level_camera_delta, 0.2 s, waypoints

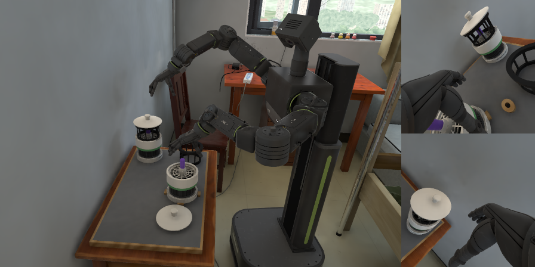R -156 459 1248, 0 100 0, -99 0 -10, 81, tips 13 -10 103, 18 89 104, 3 90 105, -11 90 102, -24 88 86. L -37 601 968, -5 100 -5, 99 4 -9, 81, tips 12 19 99, 18 -97 100, 3 -98 101, -11 -98 97, -23 -92 83. Base. Camera 742, 2 46 89, 100 -3 0

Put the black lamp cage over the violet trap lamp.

R500500500500500500500 L507521566503499498500t500512490i500487490m500486490r500489492l497488489 B500500500
